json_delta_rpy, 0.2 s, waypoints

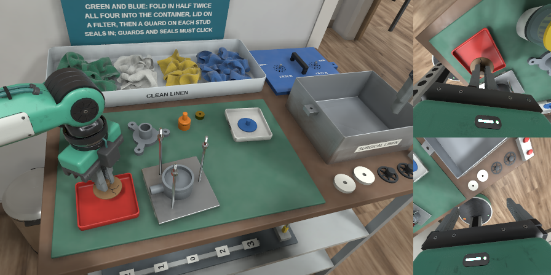R 570 -219 260, 0 0 -100, 0 -100 0, 110. L 405 379 78, -2 -10 -99, 96 -27 1, 11. Base. Camera 77 190 591, 70 1 -72, 13 -98 12

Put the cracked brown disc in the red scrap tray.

{"right": {"position": {"x": 0.5, "y": -1.3, "z": -0.6}}, "left": {"position": {"x": 0.4, "y": 1.3, "z": -11.1}, "rotation": {"roll": 0.3, "pitch": 0.4, "yaw": 0.6}, "grip": 0.00}, "base": {"forward": 0.0, "left": 0.2, "turn_left": 0.0}}
